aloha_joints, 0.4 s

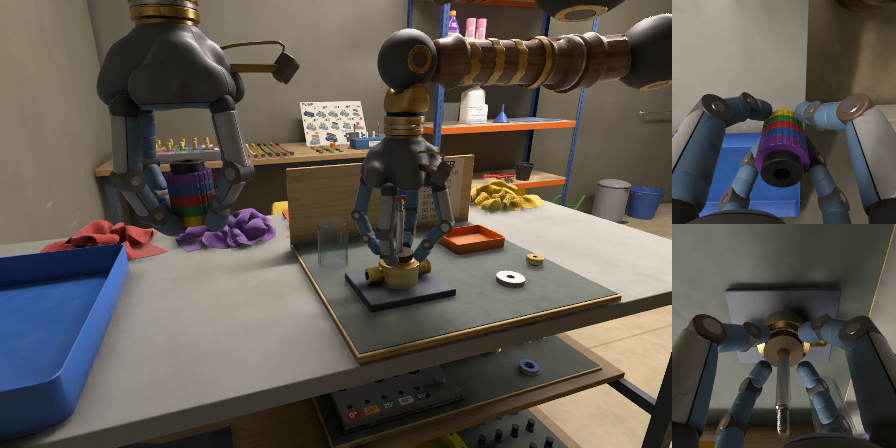R joints 20 71 -91 94 71 -90 44, 645 43 86, 0 0 -100, 86 51 0, 49, tips 0 -34 179, 35 0 179, 0 35 179, -34 0 179. L joints -41 80 87 112 -81 -97 -41, 622 358 210, 0 0 -100, -87 -49 0, 41, tips 0 30 178, 31 0 179, 0 -31 179, -30 0 179. Torso joints 402. Camera 202 439 331, 80 -50 -33, -53 -85 -2
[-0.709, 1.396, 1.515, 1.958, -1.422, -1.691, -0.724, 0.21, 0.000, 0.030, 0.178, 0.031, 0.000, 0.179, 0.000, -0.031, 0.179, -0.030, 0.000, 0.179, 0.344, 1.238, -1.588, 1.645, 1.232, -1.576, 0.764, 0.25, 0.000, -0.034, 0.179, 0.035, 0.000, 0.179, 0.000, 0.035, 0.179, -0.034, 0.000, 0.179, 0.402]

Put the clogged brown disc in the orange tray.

[-0.709, 1.396, 1.514, 1.958, -1.423, -1.691, -0.724, 0.13, 0.000, 0.024, 0.176, 0.022, 0.000, 0.175, 0.002, -0.021, 0.175, -0.022, -0.002, 0.176, 0.345, 1.239, -1.587, 1.647, 1.233, -1.578, 0.764, 0.14, 0.000, -0.027, 0.177, 0.025, 0.000, 0.176, 0.000, 0.025, 0.176, -0.023, 0.000, 0.176, 0.402]
